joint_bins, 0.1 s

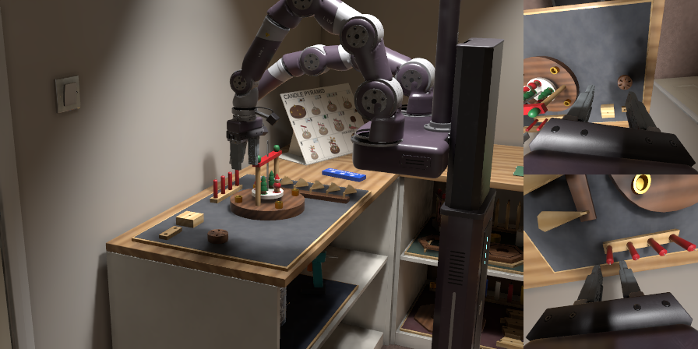R joints -2 69 16 40 0 44 2, 650 -170 117, 17 0 -98, -1 100 0, 32. L joints 5 18 28 103 0 31 -20, 419 219 230, 1 0 -100, 26 97 0, 57. Torso joints 769. Base. Camera -410 1840 728, 42 -87 -28, -90 -43 0

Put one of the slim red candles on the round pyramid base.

128 132 127 125 128 127 128 87 128 128 128 128 128 128 128 154 128 128 128 128
